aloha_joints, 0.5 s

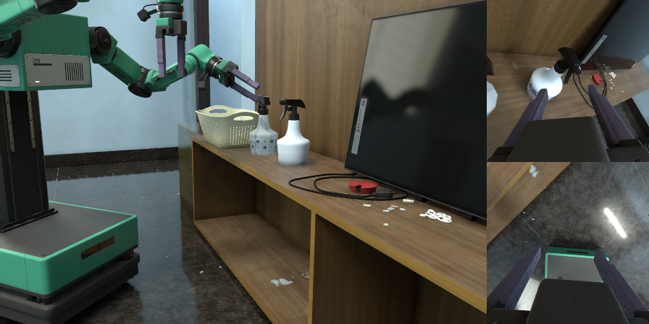R joints 109 2 -86 79 108 -98 79, 443 83 708, 0 0 -100, 0 -100 0, 80. L joints 0 58 -1 121 32 -50 76, 575 344 647, 88 -3 -48, 31 -73 61, 60. Torso joints 384. Camera 1111 -939 719, -40 89 -21, 91 41 0
[-0.003, 1.006, -0.022, 2.107, 0.553, -0.866, 1.335, 0.75, 1.910, 0.031, -1.506, 1.381, 1.892, -1.705, 1.383, 1.00, 0.384]

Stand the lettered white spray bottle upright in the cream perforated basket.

[0.661, 0.836, -0.573, 1.839, 0.357, -1.344, 1.343, 0.75, 1.910, 0.032, -1.506, 1.381, 1.892, -1.705, 1.383, 1.00, 0.384]
